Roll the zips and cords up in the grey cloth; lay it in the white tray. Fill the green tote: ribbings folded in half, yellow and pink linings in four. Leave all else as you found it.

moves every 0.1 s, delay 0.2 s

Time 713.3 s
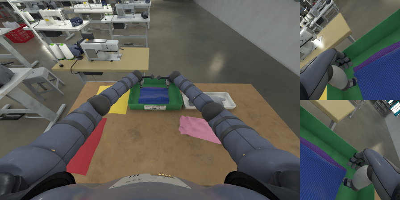C552 R538647404500600505500495600037t515521624i521573626m504573626r488573622l473576610e574595304 L484646406500600505500505400037t515479624i521427625m504427625r488426622l473424610e441588310 E500552

R500472467502500500500t500496500i500504500m500504500r500504500l500504500 L500471468502500500500t500504500i500496500m500496500r500496500l500497500
R500476462t500497500i500503500r500503500 L501475461502500500500t500504500m500497500r500496500l500497500
R500481459501499500500t500497500i500503500m500503500r500503500l500503500 L501482458502500500500i500497500m500498500
R500486459502499500500 L500486460
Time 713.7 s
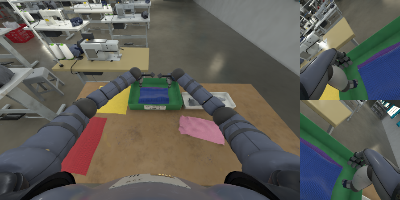C552 R538634393500600509500491600045t515517624i521577626m504577626r488578622l473580610e587597298 L484634395500600508500508400046t515483624i521423625m504422625r488422622l473420610e426591307 E500552

R500493467 L500492468500500500500i500499500
R500497477 L501496477
R500499489 L501500488
Le497498500
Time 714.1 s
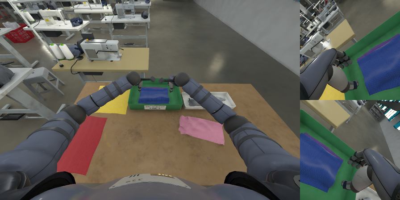C552 R538629378500599511500489599050t515514624i521579626m504579626r488580622l473582610e594600291 L484629380500599511501511401050t515486624i521421625m504421625r488420622l473419610e418594302 E500552

hold
hold
B500500501
L500499500 B500500508
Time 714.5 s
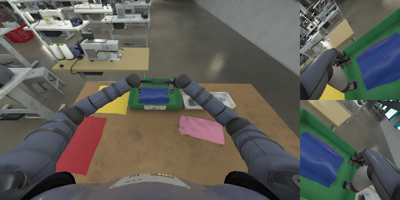C552 R538629376500599510500490599050t515514624i521579626m504579626r488580622l473582610e595600290 L484629378500599510501510401050t515486624i521421625m504421625r488420622l473419610e418594302 E500552

B500500521
R499500500 L498500500 B500500538
B500500551
R497500500 L497500500 B500500562
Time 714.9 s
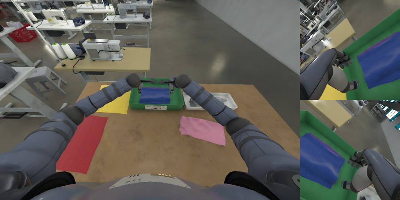C552 R538629376500599510499490599050t515514624i521579626m504579626r488580622l473582610e593600292 L483629378500599510500510401050t515486624i521421625m504421625r488420622l473419610e415594301 E500552

L498500500 B500500569
B500500572
B500500572
B500500568
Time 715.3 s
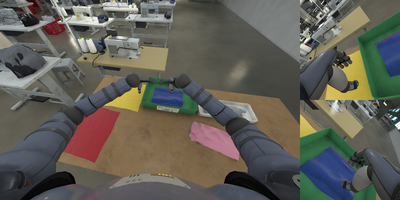C552 R538629376500599510499490599050t515514624i521579626m504579626r488580622l473582610e592600293 L483629378500599510501510401050t515486624i521421625m504421625r488420622l473419610e415594300 E500552

B500500561
B500500551
B500500538
L502499499 B500500523
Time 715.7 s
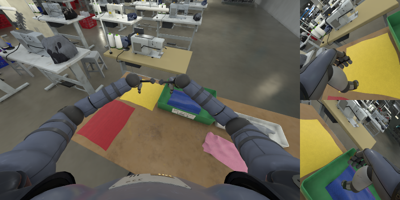C552 R538629376500599510499490599050t515514624i521579626m504579626r488580622l473582610e593600292 L483629378500599510501510401050t515486624i521421625m504421625r488420622l473419610e416594300 E500552

R502500499
R503500499 L503500500
hold
hold
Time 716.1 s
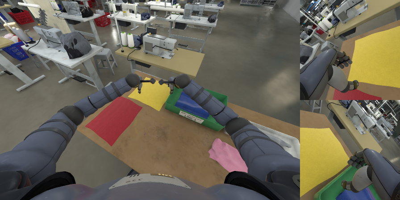C552 R538629376500599510499490599050t515514624i521579626m504579626r488580622l473582610e595600290 L484629378500599510500510401050t515486624i521421625m504421625r488420622l473419610e418594302 E500552

hold
R493500498 L494500501500501500500
R487500497500501500500 L488500502500502500500
R479500495499502500500 L481500502500503500500
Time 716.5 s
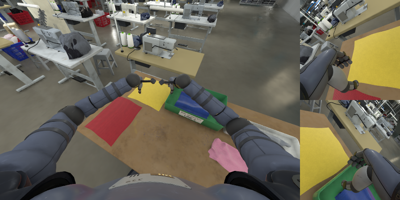C552 R537629376500599510500490599050t515514624i521579626m504579626r488580622l473582610e594601291 L483629378500599510500510401050t515486624i521421625m504421625r488420622l473419610e417594302 E500552

R471499493499503500500 L475500502499504500500m500499500l500499500
R464499490499504500500 L467501502499505500500
R460500487499505500500t500499500i500501500m500501500r500501500l500501500 L463502501499506500500i500499500r500499500
R459500485499505500500 L462503499499507500500
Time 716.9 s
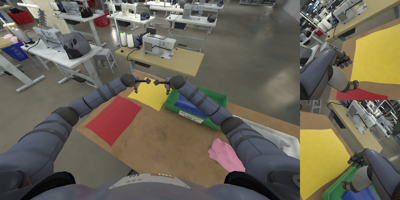C552 R528629373500600509503491600050t515514624i521579626m504579626r488580622l473582610e586603294 L475629379500600509495509401050t515486624i521421625m504421625r488420622l473418610e409592299 E500552

R459500484499505500500 L462502498499507500500
R460500482499505500500e468503507 L463502497499507500500e471489484
R460500481499505500500 L464504495499507500500
R461500480499505500500 L466504493499508500500
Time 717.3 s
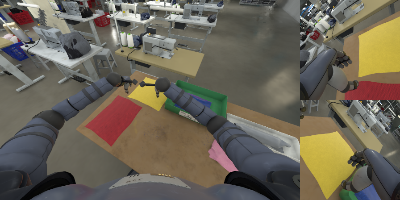C552 R508629366501600508511492599051t515514624i521580626m504580626r488581622l473583610e572605297 L457630379501600508484508402051t515486624i521420625m504420625r488419622l473418610e396589292 E500552

R462501478499506500500 L467504492499508500500
R464503476499507500500 L467505490499508500500
R465505475499507500500 L468506488499508500500
R465508474499507501500e471499499 L469507487499507500500
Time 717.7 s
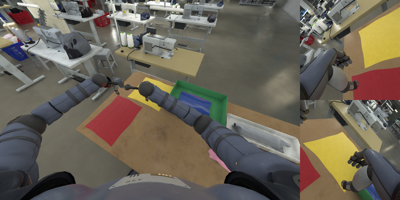C552 R494629358501600507519493598051t515514624i521580626m504580626r488581622l473583610e557607297 L444632376501600507474507404051t515486624i521420625m504420625r488419622l473418610e386585284 E500552

R466510474499507501500e476490506 L470509486498507500500
R468512474498507500500e478486509 L472510485498508500500
R469514473498507500500e477485509 L473512484499508501500
R471517473499506500500e477486507 L474514483499507501500
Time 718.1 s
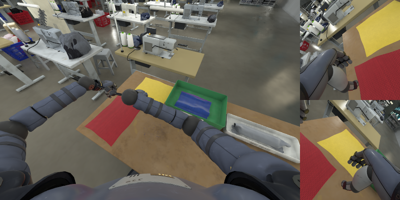C552 R479633347501600505529495595052t515514624i521580626m504580626r488581622l473583610e545605298 L431635370502600504463505407051t515486624i521420625m504420625r488419622l473418610e379581276 E500552

R473519474499505501500e478487504 L476516482499507500500
R478522476499504501500e480489502 L480520482499506500500
R482525479499503500500e483493500 L485522484500505500500
R488525485500502500500e487500496 L490523488500504500500
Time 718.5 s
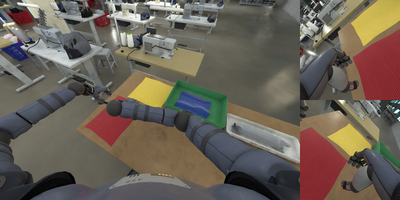C552 R467641336501600503538496593052t515514624i521580626m504580626r488581622l473583610e536599300 L420642363502600503453504412051t515486624i521420625m504420625r488419622l473418610e374579269 E500552

R492522490e491505493 L493521491500503500500
R495517493 L497516494
R497512495 L498512496
R499506497 L500506498
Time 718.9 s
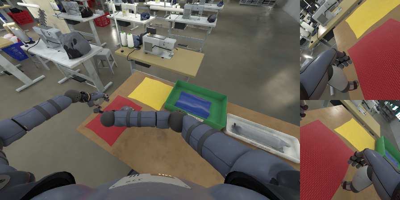C552 R462651330502600504540496592052t515514624i521580626m504580626r488581622l473583610e532600298 L416651358502600503449504414051t515486624i521420625m504420625r488419622l473418610e373580266 E500552

R500502499 L500502499
hold
hold
R501503500 L501503500
R501507500 L501507500
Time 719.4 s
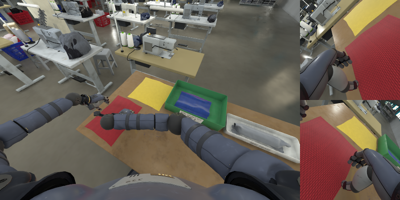C552 R461653329502600503540496592052t515514624i521580626m504580626r488581622l473583610e531601297 L415653357502600503449504414051t515486624i521420625m504420625r488419622l473418610e373581266 E500552

R501512500 L501511500
R500514500 L500513500
R500514500e498501498 L501514499
R500513499e498498500 L501513499
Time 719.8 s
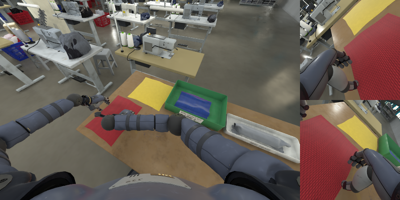C552 R462657329502600503540496592052t515514624i521580626m504580626r488581622l473583610e531602296 L415657357502600503449504414051t515486624i521420625m504420625r488419622l473418610e374583266 E500552

R501510500e498497502 L500511500
R500507500e498497502 L500508500
R500504500 L500504500
hold
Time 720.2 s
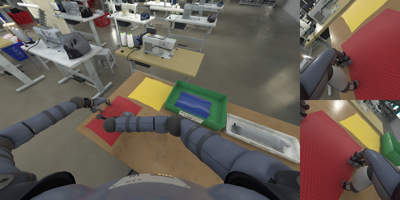C552 R462662329502600504540496592052t515514624i521580626m504580626r488581622l473583610e530601296 L416662357502600503449504414051t515486624i521420625m504420625r488419622l473418610e376585267 E500552

Lt501501500
hold
Rt501499501
R501503500 Lt501501501
L500503500
Rt501498500
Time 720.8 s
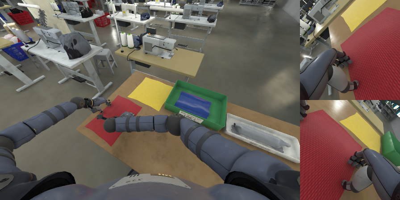C552 R461662329501600503540497592051t515515625i521580626m504580626r488581622l473583610e530601297 L415662358502600503449504414052t515487625i521420625m504420625r488419622l473418610e375585267 E500552

Rt501500500i500499500m500499500r500497500l500498500 L500504499t501500500r500503500l500502500
R500504501t501505500i500497500m500498500r500494500l500493500 Lt500495500i500502500m500501500r500506500l500506500
Rt501500500i500499500m500499500r500498500l500499500 Lt500498500r500502500l500501500
Rt501505500i500498500m500498500r500496500l499495500 Lt500495500i500503500r500504500l500504500
Rt501500500m500499500r500499500l499500500 Lt500497500i500503500m500503500r500500499l500500499
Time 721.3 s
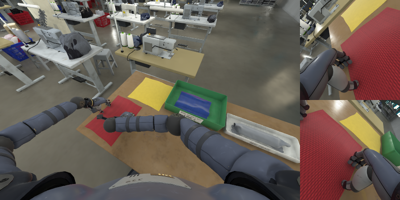C552 R461662329501600503540497592048t514515624i521578626m504579626r488576622l473578610e530601297 L415662358502600503449503414049t515485624i521421625m504421625r488423622l473421610e375585267 E500552

Rt501505500i500497500m500498500r500496500l500495499 Lt501494499m500501500r500503500l500504500
Rt501502500i500499500m500498500r500501500l500501500 Lt500498500m500502500r500499500l500499500
R501504501t501505500i500497500r500497500l500497500 Lt501494500i500503500r500504500l500503500
Rt501503500m500497500r500501500l500501500 L501503501t500498500i500502500m500503500r500501500l499500500
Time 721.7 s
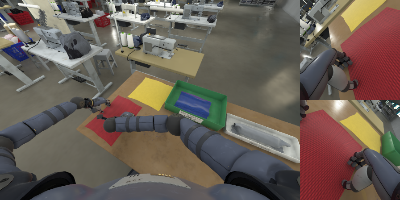C552 R461662329501600503540497592046t514516624i521576626m504577626r488575622l473577609e530601297 L415662357501600503449503414045t515483624i521424625m504423625r488424622l473423609e375585267 E500552

Rt501506499i500497499m500498499r500496500l500495500 Lt501495500i500503500m500501500r500504500l499504500
Rt501504500i500497500m500496500r500499500l500499500 Lt500497500i500502500m500503500r500501500l500501500
Rt501504500m500499500r500495500l500495500 Lt501496500m500501500r500504500l500504500
Rt501510499i500495500m500498500 Lt501489498i500505499m500503499
R501503502t501502500i500499500r500499500l500499500 Lt501497500i500501500m500501500
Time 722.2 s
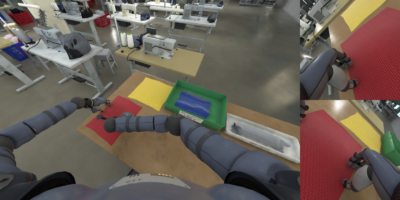C552 R461662329501600503540497592040t515518624i521573625m504573625r488572622l472574609e530601297 L415662358502600503449503414040t515481624i521427625m504425625r488428622l472426609e376585267 E500552

Rt501508499i500496499m500497499r500497500l500497500 Lt501492499i500504500m500502500r500502500l500503500
Rt500501501i500501500m500498500r500502500l500502500 L500503500t500501501i500499501m500499501l500502500
Rt501504500i500497500m500499500r500497500l500497500 Lt501493499i500504499m500502500r500502500l500502500
R501503501t501509499i500495500m500498500r500497500l500497500 Lt500502501i500499500m500503500r500498500l500498500
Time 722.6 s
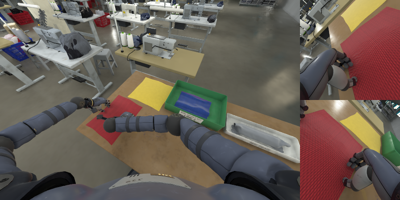C552 R461662329501600503540497592033t515522624i521569625m504571625r488569622l473571609e530601296 L415662358502600503449504414032t515476624i521430625m504427625r488431622l472429609e376585267 E500552

Rt500502500i500499500m500499500r500497500l500497500 Lt500497500i500503500m500502500r500503500l500502500
R501504502t500499500i500503500r500503500l500504500 L501504501t501493499i500504500m500502500l500503500
Rt500497501i500501500m500501500r500502500l500502500 Lt500501500i500501500m500502500r500501500l500500499
Rt500502500i500497500m500499500r500496500l500497500 Lt500498500i500501500r500502500l500503500
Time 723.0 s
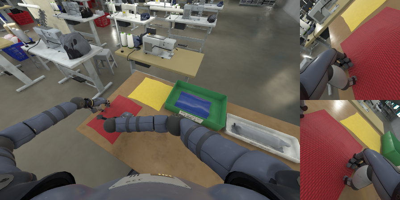C552 R461662329501600503540497592026t515527624i521567625m504570625r488566622l473568609e530601296 L415662357502600503449504414028t515474624i521432625m504429625r488432622l472430609e376585267 E500552

R501504501t500501501i500497500m500497500r500498500l500498500 L500503500t501495499i500502499m500503499r500502500l500503500
Rt500502500i500499500m500499500r500496500l500496500 Lt501489498i500506499m500504499r500503500
Rt501509498i500497499m500497499r500498500l500497500 Lt502485496i500507498m500504499
Rt500501500i500499500m500500501l500497500 L501503501t501489497r500502500l500501500
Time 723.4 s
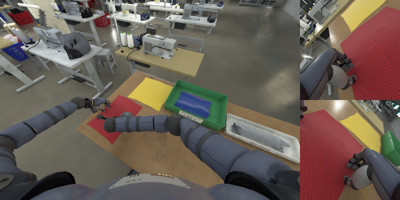C552 R461662329501600503540497592025t515527624i521566625m504568625r488566622l473568610e530601297 L415662357502600503449504414021t515469623i521435625m504432625r488435622l472434609e376585267 E500552

Rt501506499i500497499m500498500r500498500l500498500 Lt500496499m500502500r500503500l500502500
Rt501508498i500496499 L500503500t498515504i500493502m500498502r500497500l500497500
Rt501510498i500494499m500497499r500498500l500498500 Lt498514504i500495502m500500502r500498500l500498500
Rt501513496i500493498m500496498 Lt499506502m500498501r500501500l500501500
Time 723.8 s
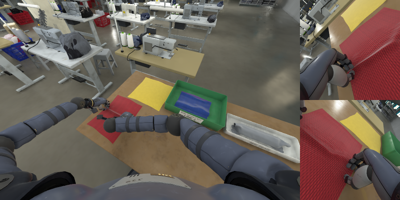C552 R461662329501600503540497592019t515531623i521564624m504567625r488563622l473565610e530601296 L416663358502600504449504414006t516459620i521440623m504436624r488438622l473435609e376586267 E500552

Rr500498500l500498500 Lt501497500i500502500m500499500
R500502500t500504499i500497499m500497500r500498500l500498500 Lt501494499m500500499l500503500
R500502500t500498501i500499500m500499501r500498500 Lt501496500
R500503500t500497502i500500501m500500501 Lr500501500l500501500
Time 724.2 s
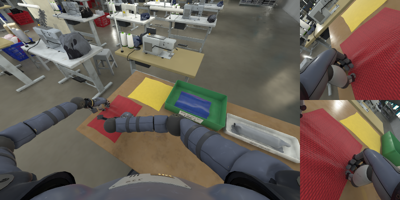C552 R461663329501600504540496592002t516543620i521558623m504563623r488561622l473563610e530601296 L416662358502600504449504414014t515465623i521436625m504435625r488438622l473436609e376586267 E500552

R500504500t499495502i500501501r500498500l500498500 Lt500501501m500500501l500501500
Rt499494502i500502501m500501501 Lt500503501i501500500r500501500
Rt499495502m500500501r500498500 Lt500501500i500501500r500501500l500501500
R500504500t500496502i500501501 Lt500498500i500503500m500502500r500501500l500502500
Rt500497501 Lr500501500
Rl500499500
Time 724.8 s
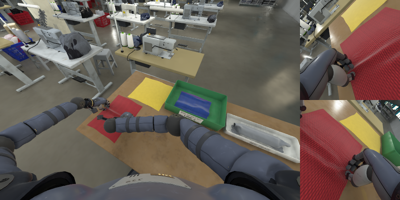C552 R461663329501600504540496592004t516541621i521557624m504562624r488558622l473560610e530601296 L416662358502600504449504414009t515461623i521439625m504436625r488440622l473438609e376586267 E500552

Lt500499500m500501500r500502500l500501500
Rt499496502m500500501 Lt500501500i500501500l500501500
Ri500502501 Lt500502500r500502500
R500504500i500501501 Lt500501500l500501500
R500502500t500502500i500498500m500498500r500499500l500499500 L499502499t500497499i500503499m500502500
R500500500t500505498i500496499m500497500e501504497 L499500499t501491497i500505498m500503499
R500500500t501511496i500493498m500495499r500498500l500498500 L499499499t502486495i500508497m500504498
Lm500503499
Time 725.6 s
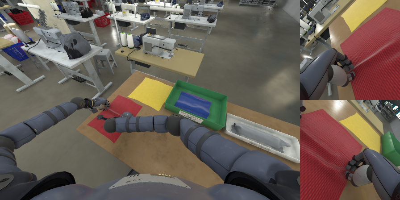C552 R461662329501600504540496592003t516541622i521557624m504561624r488557622l473559610e530602296 L416662357502600504449504414006t515460622i521440624m504438625r488442622l473440609e376585267 E500552

Rt501508497r500498500
Rt501508497i499493498m500498500l500499500 Ll500501500
R500500500t501510496i499492497m500497499l499498500 Lt501490496i499507498m500501500r500501500
Rr500499500
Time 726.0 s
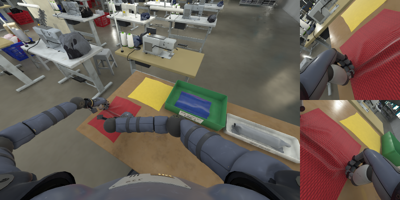C552 R462662329502600503540496592000t516543621i521556625m504557624r488555622l473556610e530602295 L416662357502600503449504414000t516455621i521442624m504442623r488443622l473441609e376585267 E500552

Rt501511496i499491497r500499500 Lm500501500
Lt501490496m500502500r500501500l500501500
Rt501511496r500499500 Li500508498
R501500500m500497500r500499500l500499500
Rt502512495 Lt501489496r500501500l499501500
Ri500490496r500499500 Li499509497m500502499
Rm501497499r500499500l500499500 Lt501488495r500501500l500501500
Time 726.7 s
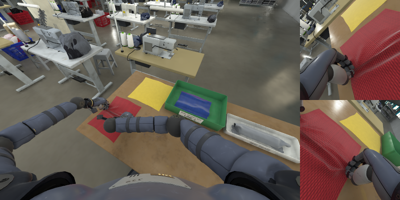C552 R462662329501600503540496592000t515543622i520556625m504556624r488553622l472555610e531602295 L416662357502600503449504414000t516455622i521442625m504443624r488444622l473442609e376585267 E500552

Lr500501500l500501500
Rr500499500 L500500500
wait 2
R500496500 L500496500
R501491500 L500491500
R502485501 L501485500
R503480501 L502480500
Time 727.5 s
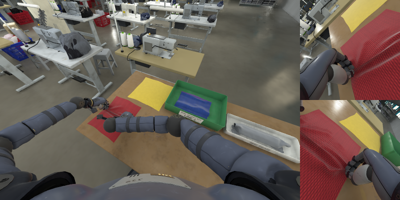C552 R462660329502600503540496592000t516543622i521556625m505555624r488552622l472554610e531602296 L416660357502600503449504414000t515455622i521442625m504443624r488445622l472443609e375584266 E500552

R504474502 L502475501
R506471503 L504472501500499500500
R510471505 L506471502500498500500
R514473508500499500500 L509473502500497500500
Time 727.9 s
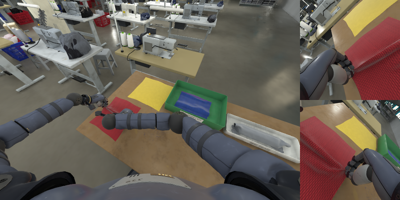C552 R464650330501600503540496592000t516543622i521556625m505554624r488552622l472554610e534599299 L417650357502600503449504414000t515455622i521442625m504443624r488445622l472443609e373580265 E500552

R516475510500498500500t501512495e517488514 L512475502500496500500
R518477512501497499500i499489496e519482518 L514476503501495500500
R519478512501497499500e521478519 L515478503501494499500
R519478512500496499500e522480516 L515478503501494499500
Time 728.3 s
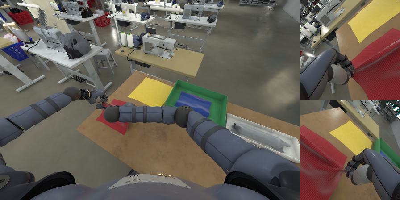C552 R470639334502600504537495593000t515545621i521556625m505553623r488552622l472554610e541594305 L421639358502600504454504411000t515455622i521442625m504443624r488445622l472443609e372578266 E500552

R519478512500496500500t502511496l500499500e523477516 L516478503500494500500
R520479512501496500500e524475515 L516479503500495500500
R521479513501495499500r500499500 L517479503501495500500
R521480513501494499500m500498500 L517480503501495499500
